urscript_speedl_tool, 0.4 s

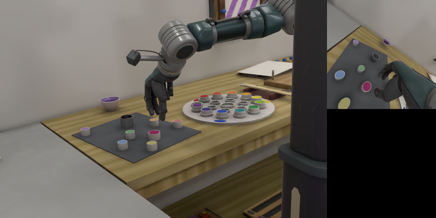R -36 304 907, -1 100 1, -43 -1 90, 32, tips 16 23 125, 23 70 126, 6 70 125, -10 40 66, -22 39 60. Base. Camera 372, -2 31 95, 100 7 0

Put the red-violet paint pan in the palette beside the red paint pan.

speedl(in_tool([0.036, -0.023, 0.044, 0.02, 0.00, -0.15]), a=5)
rq_move(170)
set_thumb([0.000, 0.000, 0.000])
set_index([0.000, 0.000, 0.000])
set_middle([0.000, 0.000, 0.000])
set_ring([0.000, 0.000, 0.000])
set_little([0.000, 0.000, 0.000])
set_base([0.000, 0.000, 0.000])
